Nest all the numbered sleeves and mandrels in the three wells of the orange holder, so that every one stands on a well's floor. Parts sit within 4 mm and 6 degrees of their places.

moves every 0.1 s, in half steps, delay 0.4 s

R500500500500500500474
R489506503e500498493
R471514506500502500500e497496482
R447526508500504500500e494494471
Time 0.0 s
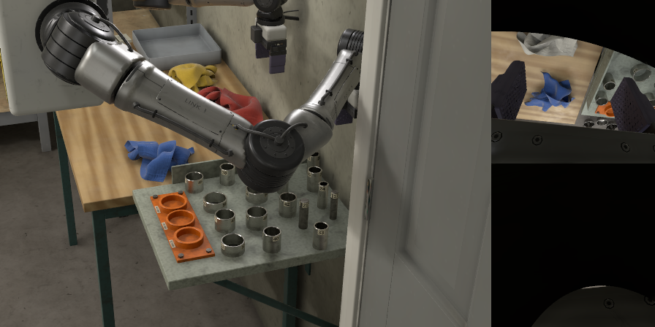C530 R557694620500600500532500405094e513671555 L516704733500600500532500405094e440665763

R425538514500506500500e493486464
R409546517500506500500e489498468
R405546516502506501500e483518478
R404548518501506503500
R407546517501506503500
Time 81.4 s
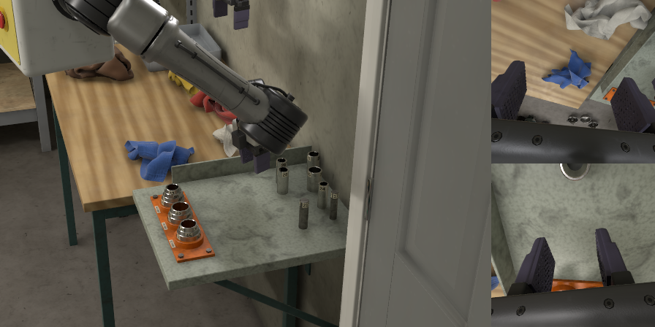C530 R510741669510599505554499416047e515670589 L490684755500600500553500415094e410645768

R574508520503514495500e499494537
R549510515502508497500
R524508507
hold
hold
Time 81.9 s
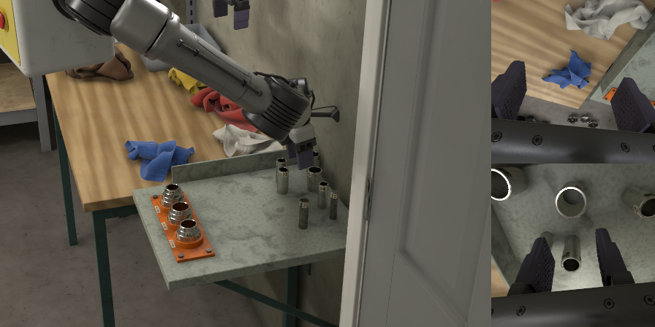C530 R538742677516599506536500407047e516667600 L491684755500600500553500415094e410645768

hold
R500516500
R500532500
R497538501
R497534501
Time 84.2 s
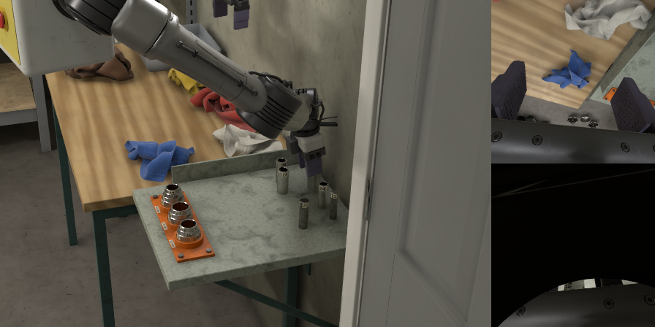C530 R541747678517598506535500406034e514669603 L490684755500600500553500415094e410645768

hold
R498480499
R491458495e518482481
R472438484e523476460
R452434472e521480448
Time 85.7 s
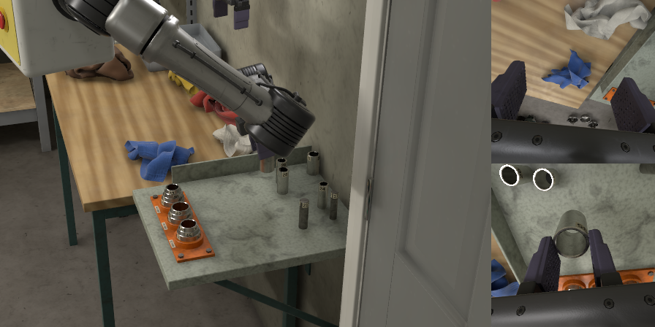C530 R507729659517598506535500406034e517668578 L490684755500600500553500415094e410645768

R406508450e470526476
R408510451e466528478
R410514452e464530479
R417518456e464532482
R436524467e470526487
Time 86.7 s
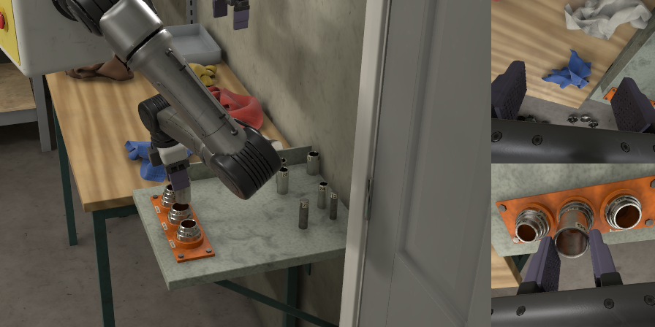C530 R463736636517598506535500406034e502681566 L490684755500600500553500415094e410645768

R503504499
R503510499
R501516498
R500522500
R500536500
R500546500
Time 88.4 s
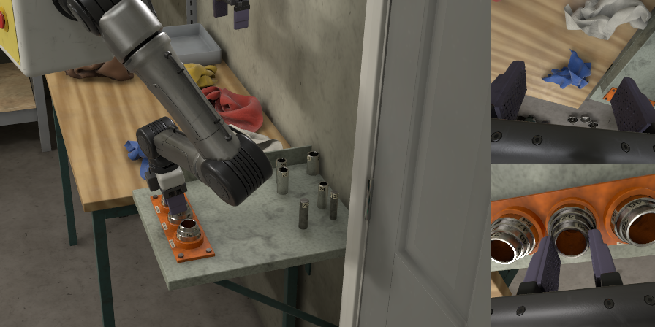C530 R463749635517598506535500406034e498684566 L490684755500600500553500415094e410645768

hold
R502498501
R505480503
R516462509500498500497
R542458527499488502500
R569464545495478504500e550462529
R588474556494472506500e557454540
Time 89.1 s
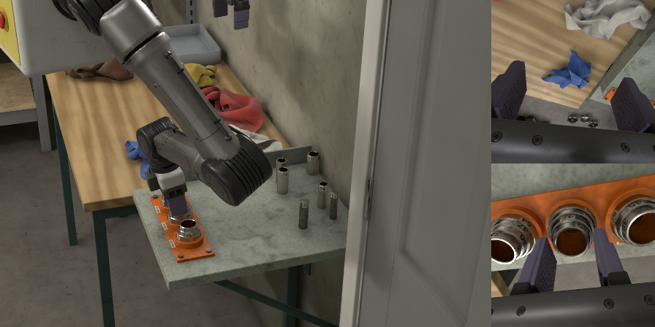C530 R463749635517598506535500406043e499684566 L490684755500600500553500415094e410645768

R590484560494468506500e552456542
R588492556494464506500e546460541
R585496556496464507500e539462541
R586498555496464507500e534464545
R584498554494464506500e528466547
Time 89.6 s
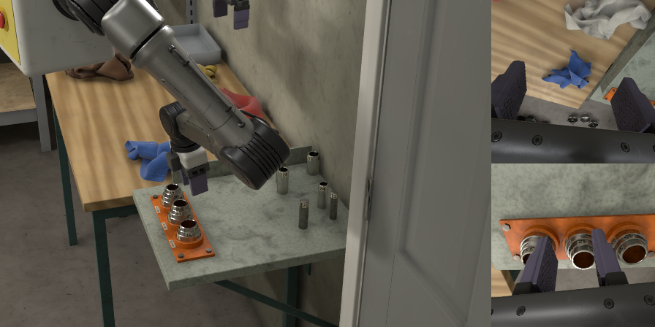C530 R479740645513599506550499413040e511674573 L491684756500600500553500415094e410645768

R584500554494464506500e525468552
R585500556494464506500
R590502557495466504500
R586502555497470505500
R568506542498478503500
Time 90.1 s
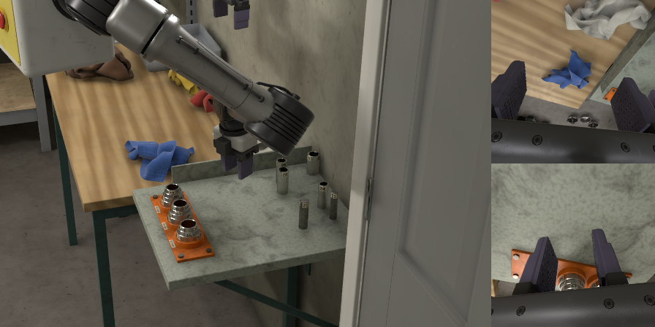C530 R500739659506600504573498432040e518666583 L491684755500600500553500415094e410645768

R547510530499486502500
R522508513
R507502504
hold
hold
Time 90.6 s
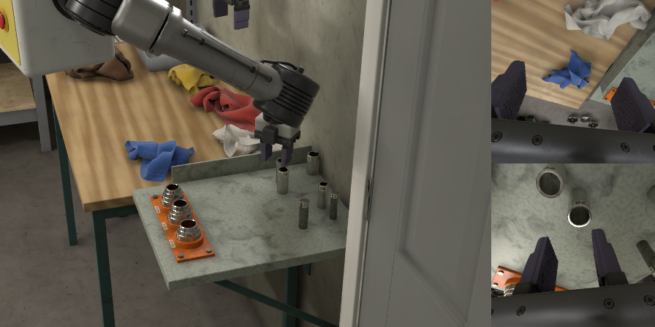C530 R521740673500600500589500455040e521661598 L491684756500600500553500415094e410645768

R498516499
R498532499498498499500
R498540499
R500536500e488510512
R500522500
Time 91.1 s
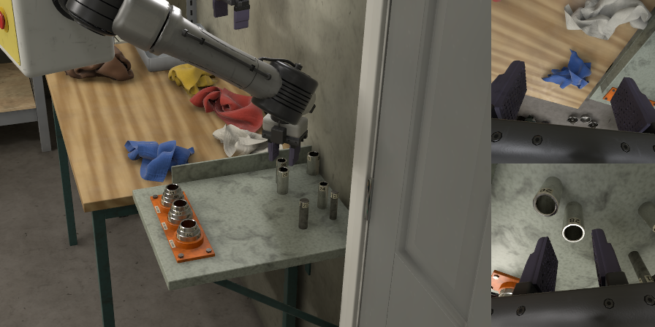C530 R524741675500600500590501457040e520661600 L490684755500600500553500415094e410645768

hold
hold
R501500498500500500476
hold
hold
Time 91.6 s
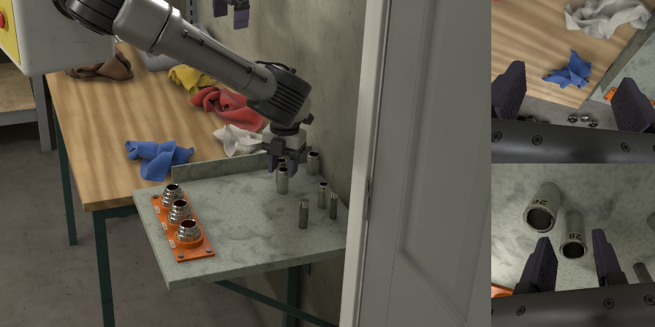C530 R524749675500600500591500458040e517664603 L490684755500600500553500415094e410645768

hold
hold
hold
hold
hold
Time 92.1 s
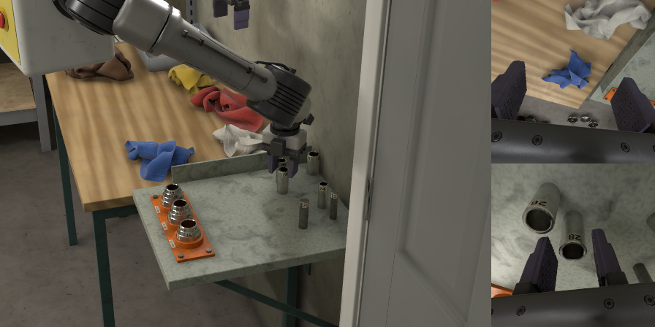C530 R524749675500600500591500458033e518664603 L490684755500600500553500415094e410645768

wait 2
R500488500
R500476500
R502466501
R502464501
R499476502
hold
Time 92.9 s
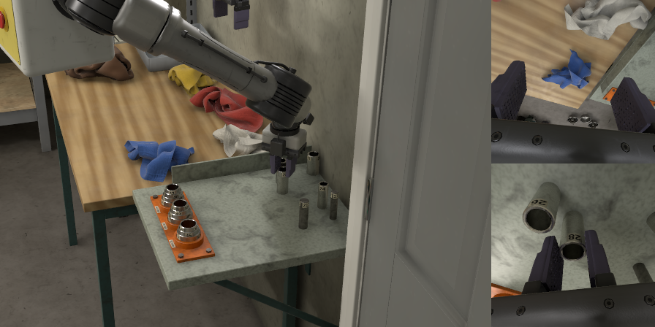C530 R524748675500600500591500458027e518663602 L490684755500600500553500415094e410645768

hold
hold
R484488488500502500500
R461478475
R437474457500504500500
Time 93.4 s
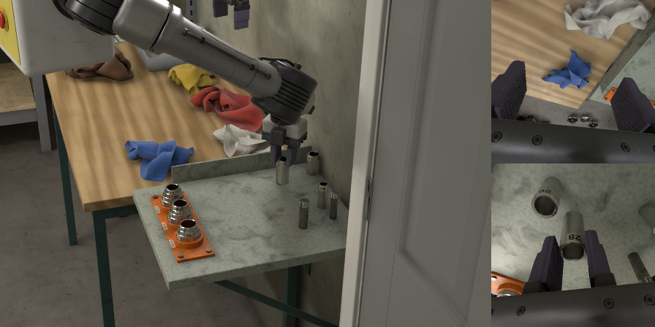C530 R524742675500600500591500458027e520661601 L490684755500600500553500415094e410645768

R417474445500508500500e508496442
R406476438500508500500e504498442
R403478439499508502500e498506448
R402480438499510502500e491512451
R404480437499510502500e489514455
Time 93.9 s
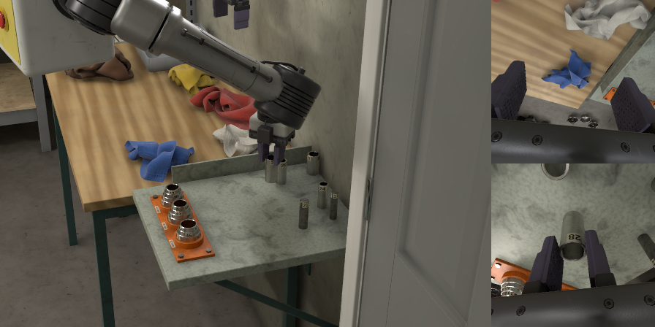C530 R515737668500600500590500456027e521661594 L491684755500600500553500415094e410645768

R404482437499510502500e486516460
R404484437500508500500e482520464
R403488439500508500500e477526468
R409496442499508502500e474530473
R429508454e477528480
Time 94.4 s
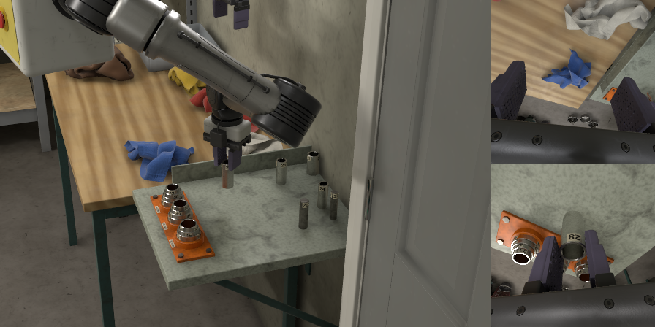C530 R489732651500600500586500448027e520662580 L490684755500600500553500415094e410645768

R456516472500502500500e482520487
R480512486
hold
R500500500
hold
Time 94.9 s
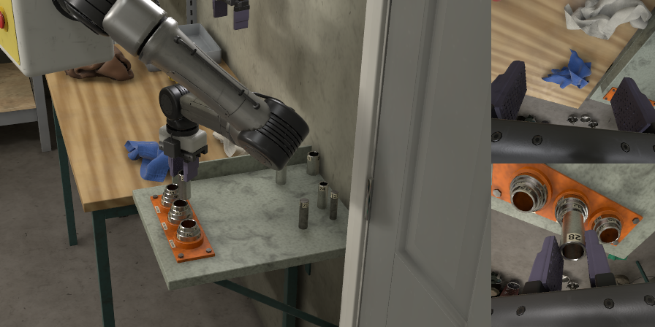C530 R467731637500600500582500443027e515669572 L490684755500600500553500415094e410645768

R500502500
R500506500
R500512500
R500518500
R500526500
R500542500
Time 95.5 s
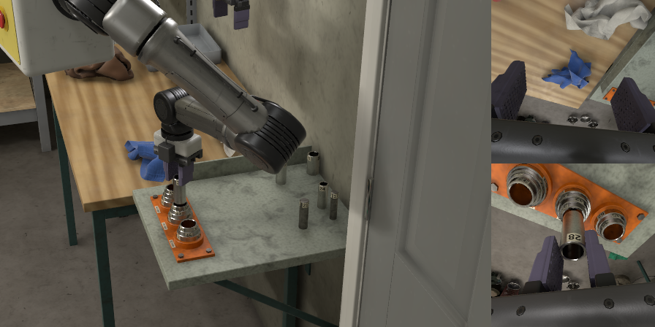C530 R465732636500600500582500443027e513670572 L490684755500600500553500415094e410645768

R500554500
R499550502
R499538502
R502520501
hold
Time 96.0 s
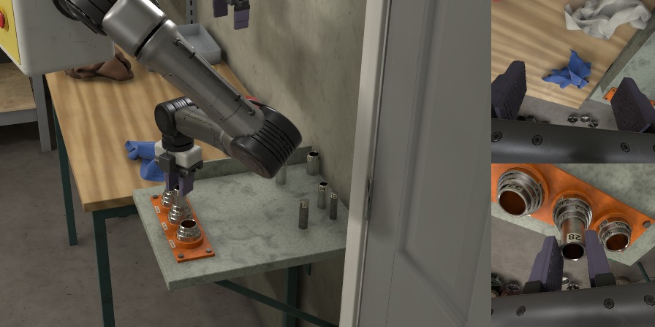C530 R465740636500600500582500443027e511673571 L490684755500600500553500415094e410645768

hold
R501502498500500500510
R500502500500500500509
hold
hold
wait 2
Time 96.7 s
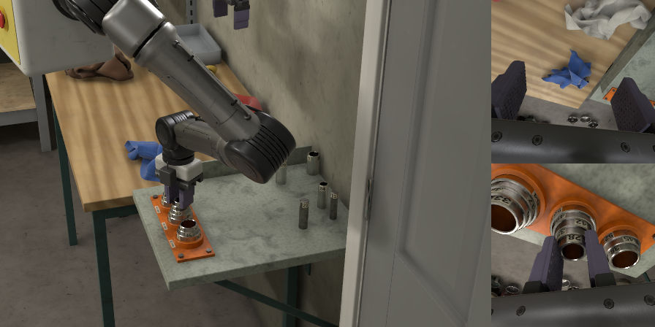C530 R465747636500600500582500443027e509675572 L490684755500600500553500415094e410645768

R502496501
R507480504e513488505
R518466513
R544468535
R568478558
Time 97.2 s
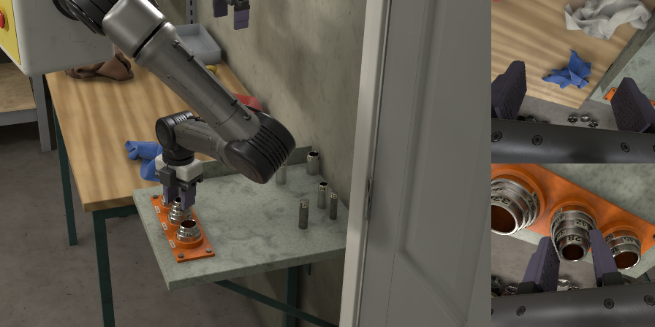C530 R465747636500600500582500443036e509676572 L490684755500600500553500415094e410645768

R580488570
R583492572e524476546
R583496572e522476550
R583496572e517480550
R583498572e512482551
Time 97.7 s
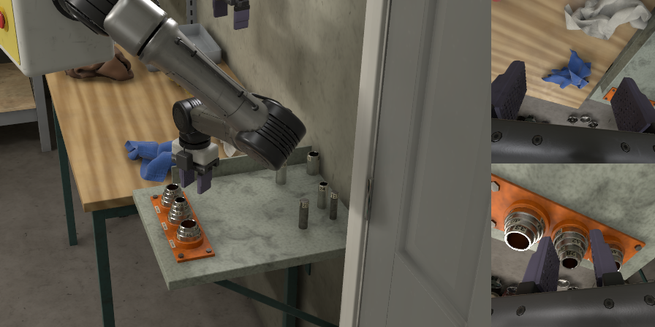C530 R476741645500600500582500443036e514671576 L490684755500600500553500415094e410645768

R584496570e508484553
R584496570e506484557
R583498569e503486559
R582498571e498488563
R577500566e493490563
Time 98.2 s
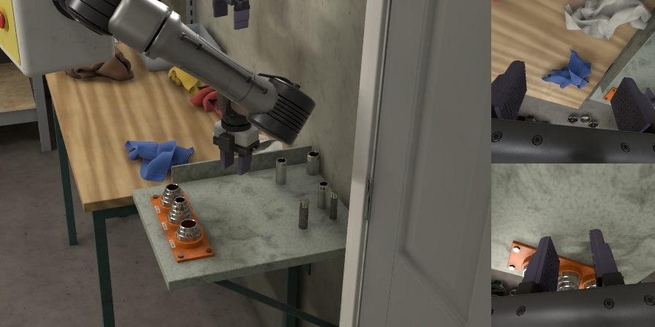C530 R498740664500600500582500443036e518666589 L490684755500600500553500415094e410645768

R560506551
R541510533
R520508517
hold
hold
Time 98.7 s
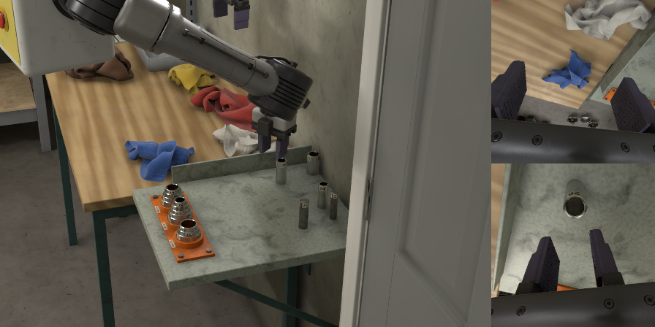C530 R521740684499600500582500443036e518662608 L491684756500600500553500415094e410645768

hold
R500516500
R500532500
R498540499
R498536499
R500522500
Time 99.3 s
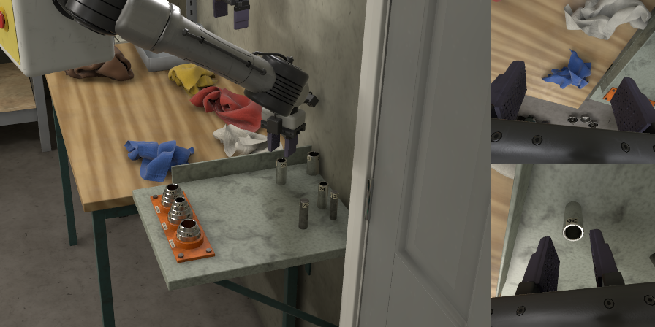C530 R524741686500600500582500443036e517662611 L490684755500600500553500415094e410645768

hold
hold
R501500498500500500478
hold
hold
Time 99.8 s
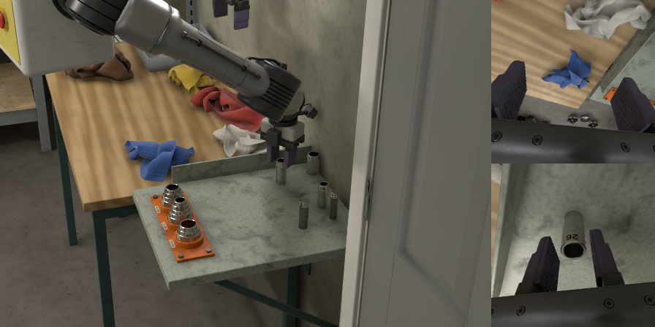C530 R523749686500600500582500443036e513666614 L490684755500600500553500415094e410645768

hold
hold
hold
hold
hold
R500488500
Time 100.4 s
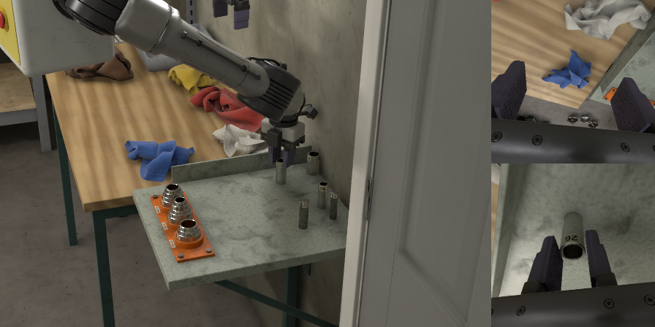C530 R524749686500600500582500443025e513666614 L490684755500600500553500415094e410645768

R498476499
R500466500
R501464503
R501476503
hold
hold
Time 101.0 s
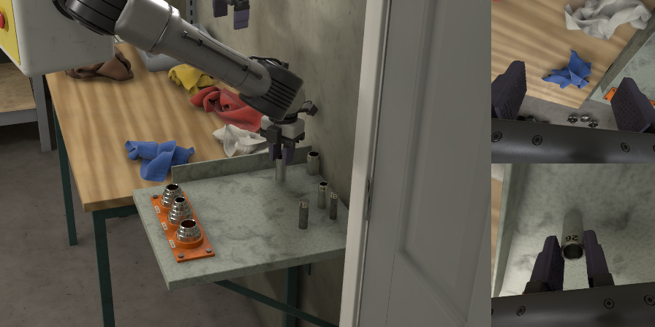C530 R523745685500600500582500443025e515665612 L490684755500600500553500415094e410645768

hold
hold
R486488492e509492489
R468480484e515490474
R444474470e515494462
R424476460e511500453
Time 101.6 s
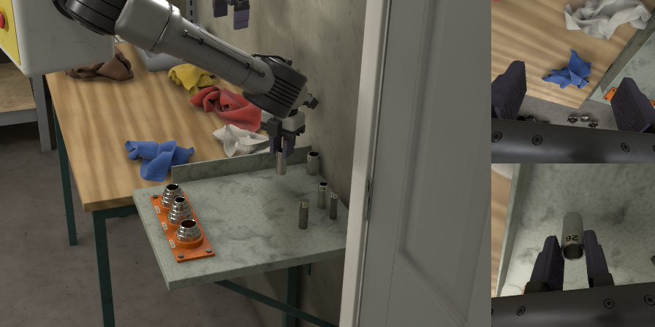C530 R523742686500600500582500443025e516663611 L490684755500600500553500415094e410645768

R411478458e507504456
R408480456e503508460
R409482454e500510465
R411484455e497512470
R411484455e493514475
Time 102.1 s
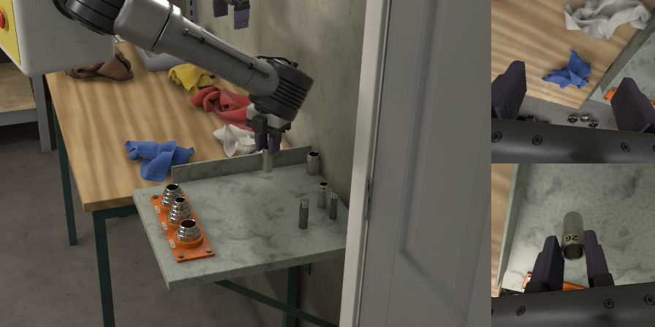C530 R513737680500600500582500443025e519662604 L491683755500600500553500415094e410645768

R409484454e490516478
R409484454e487520483
R409486454e484524488
R411492455e480528491
R416498458e477530496
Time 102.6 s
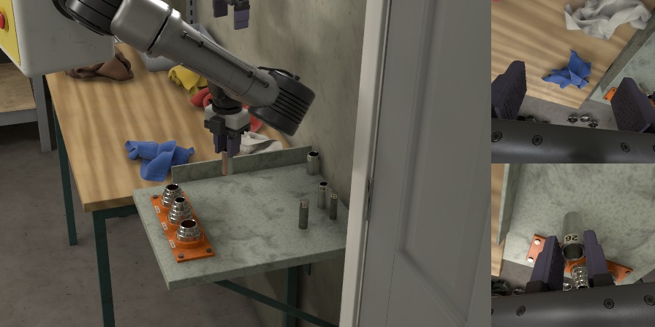C530 R488732668500600500582500443025e519665595 L490684755500600500553500415094e410645768

R436508470e479526497
R462516482e483520497
R483512493e491510499
hold
R500500500
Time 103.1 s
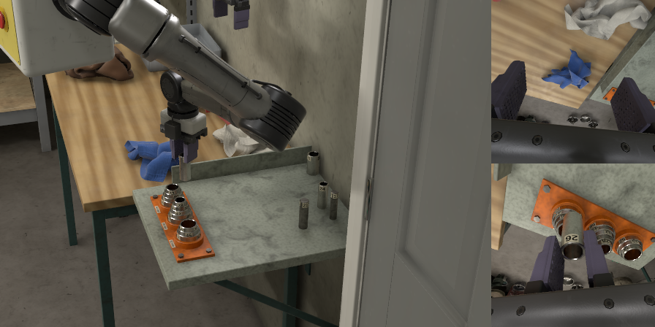C530 R465730656500600500582500443025e514671591 L490684755500600500553500415094e410645768

hold
hold
R502504501
R502512501
R502520501
R500526500
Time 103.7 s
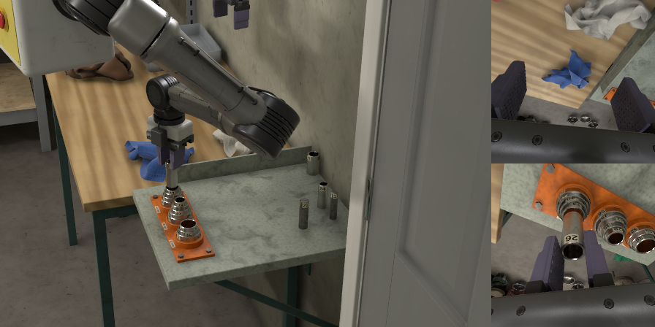C530 R459732653500600500582500443025e512674591 L490684755500600500553500415094e410645768

R500542500
R500554500
R500550500
R500538500
R500522500
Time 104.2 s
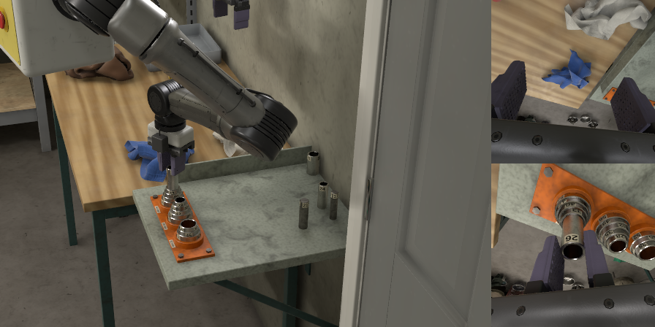C530 R460737653500600500582500443025e511675591 L490684755500600500553500415094e410645768

hold
hold
R500500500500500500510
R500500500500500500509
hold
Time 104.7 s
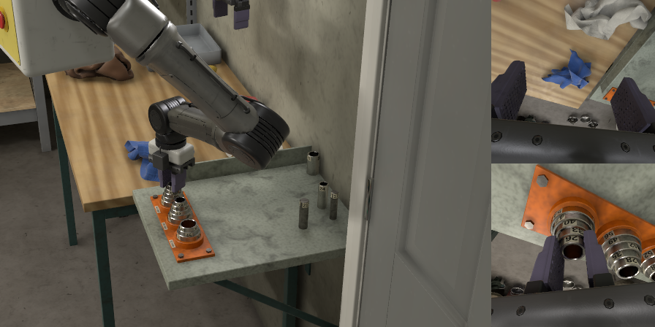C530 R460747653500600500582500443025e507679590 L491684755500600500553500415094e410645768

hold
R502498501
R505480503500502500500e512488503
R518462508501504498509
R549460526505508496500
R580470542507512492500
R597484552509518489500e524472510
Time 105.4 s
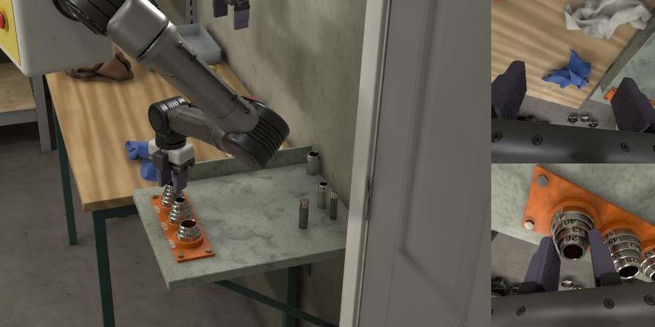C530 R460747653500600500582500443034e507679590 L490684755500600500553500415094e410645768

R602494555510522487500e520476514
R603500558511522485500e512484516
R602504555512524484500e506488517
R602506555513524482500e504492521
R602506555513526482500e502494524
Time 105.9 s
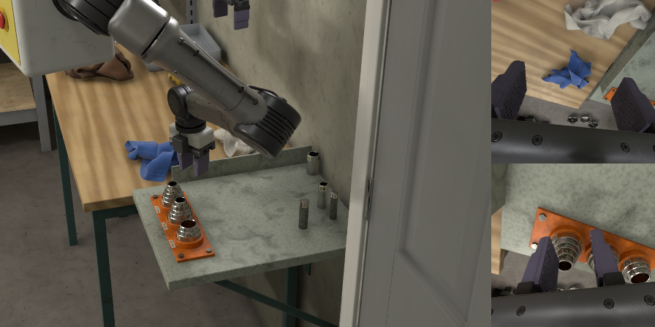C530 R478739663507600505575498434043e514672592 L490684755500600500553500415094e410645768

R602506555512526484500e499496530
R602506555514524485500e496496535
R603508553512524484500e494498538
R602508552512522484500e492498546
R599510553511520485500e489498554
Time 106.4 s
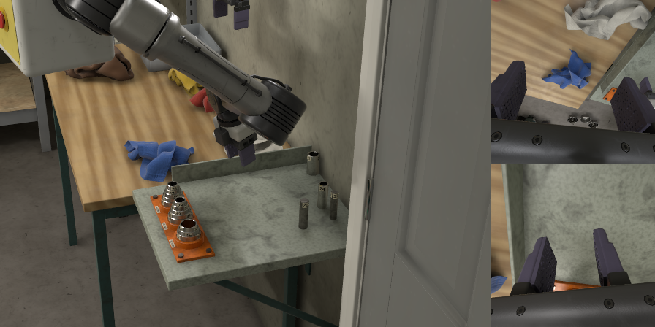C530 R505740678523597512558496418043e515669599 L490684755500600500553500415094e410645768

R595510551510518487500e485496558
R574512541508514491500e483498553
R549512526504508493500
R525510512502504497500
hold
